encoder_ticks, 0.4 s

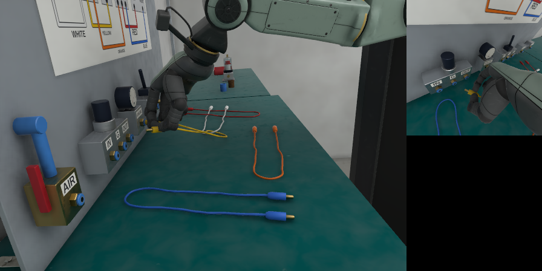R joints 36 -7 109 -19 -72 73, 428 -302 97, 39 6 -92, -17 -98 -14, 0, tips 23 45 127, 27 69 130, 8 54 76, -13 52 67. Torso joints 779. Base. Camera 721 157 280, -62 -71 -34, -73 68 -8
2460,1963,3292,1831,1225,2884,0,23,45,127,27,69,130,8,54,76,-13,52,67,779,0,0,2048

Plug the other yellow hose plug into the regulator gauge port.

2340,2026,3249,1710,1009,3250,0,25,60,119,28,53,120,8,54,76,-13,52,67,779,0,0,2048
